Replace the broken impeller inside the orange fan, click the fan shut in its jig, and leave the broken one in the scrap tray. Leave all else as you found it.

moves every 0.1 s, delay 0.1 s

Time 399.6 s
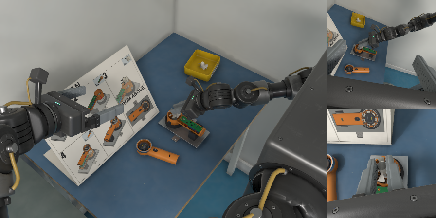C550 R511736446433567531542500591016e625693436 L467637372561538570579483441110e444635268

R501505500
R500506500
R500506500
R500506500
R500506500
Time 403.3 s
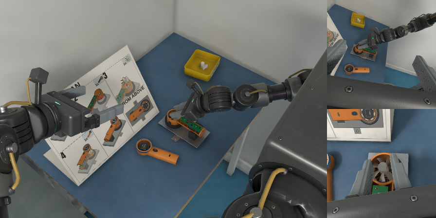C550 R511739445433567530541500591029e625693435 L467637372561538570579483440110e444634268

R488486480500500499540
R480494467499499499530
R475501458
R471506452499499499500
R471508451500499498500e460507483
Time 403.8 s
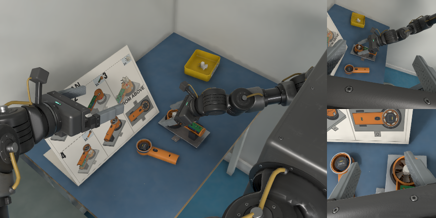C550 R505734437433568529541500591073e617696431 L468637372561538570579483441110e444634268

R473507455500498499500e459502491
R478505463500499499500e463497498
R485504473e473497498
R490502483
R496502491
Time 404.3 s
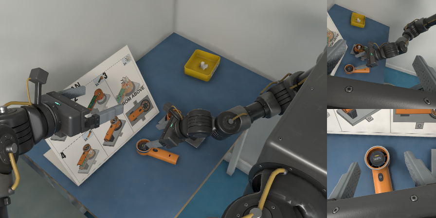C550 R492737415434570528539500592073e600697427 L467637372561538570579483441110e444634268

R498500497500499500500
hold
hold
hold
R502503499500500500480
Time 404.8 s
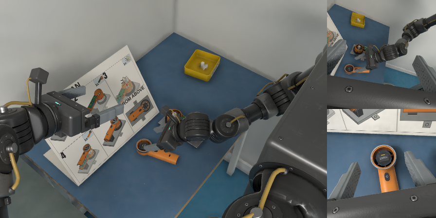C550 R491738413434570528538500592073e598697426 L467637372561538570579483441110e444634268

R503507498
R505514498
R507520498
R508525497499500499500
R507527497
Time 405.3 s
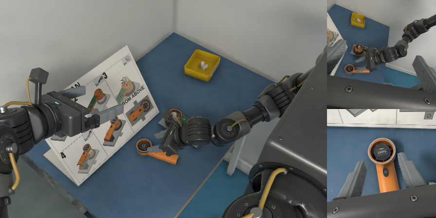C550 R493743412434570528538500592053e599698425 L467637372561538570579483441110e444634268

R504525498
R502521499
R501514500
R501509500
hold
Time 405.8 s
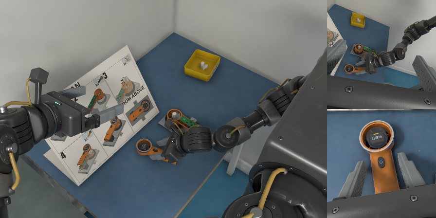C550 R494753411434571527538500592053e600699422 L467637372561538570579483441110e444634268

hold
hold
R500500500500499500460
R500500500500499500460
R500500500500500500460
hold
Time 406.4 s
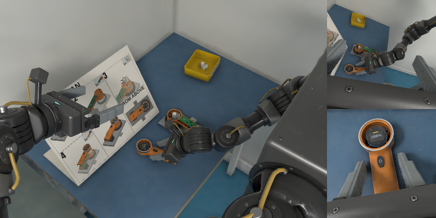C550 R494754411434571526538500593046e601699422 L467637372561538570579483441110e444634268

R500500500500500500461
R500500500
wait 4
R500495500
R500488500
R500476500e502499505
